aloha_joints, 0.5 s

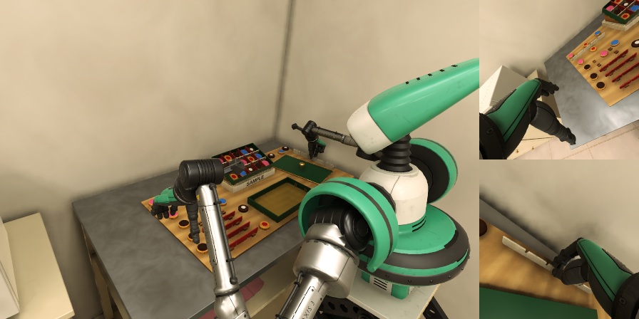R joints 82 44 -69 45 35 -85 90, 627 -552 37, 1 -4 -100, 3 -100 4, 0, tips 15 39 125, 24 52 126, 7 52 126, -10 40 60, -22 40 54. L joints -26 60 77 132 85 -97 13, 334 428 247, 0 0 -100, -100 0 0, 96, tips 15 12 123, 21 -106 124, 4 -106 125, -13 -107 122, -28 -104 102. Torso joints 203. Base. Camera -130 683 689, 66 -60 -45, -65 -76 6
[-0.450, 1.050, 1.348, 2.310, 1.489, -1.699, 0.230, 1.00, 0.015, 0.012, 0.123, 0.021, -0.106, 0.124, 0.004, -0.106, 0.125, -0.013, -0.107, 0.122, -0.028, -0.104, 0.102, 1.427, 0.767, -1.199, 0.778, 0.617, -1.485, 1.579, 0.00, 0.015, 0.039, 0.125, 0.024, 0.052, 0.126, 0.007, 0.052, 0.126, -0.010, 0.040, 0.060, -0.022, 0.040, 0.054, 0.203, 0.000, 0.000, 0.000]

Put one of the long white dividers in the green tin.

[-0.450, 1.049, 1.349, 2.311, 1.489, -1.700, 0.230, 1.00, 0.015, 0.012, 0.123, 0.021, -0.106, 0.124, 0.004, -0.106, 0.125, -0.013, -0.107, 0.122, -0.028, -0.104, 0.102, 1.431, 0.886, -1.169, 1.042, 0.633, -1.587, 1.556, 0.00, 0.016, 0.048, 0.122, 0.023, 0.047, 0.125, 0.006, 0.047, 0.124, -0.011, 0.042, 0.058, -0.022, 0.041, 0.052, 0.203, 0.000, 0.000, 0.000]
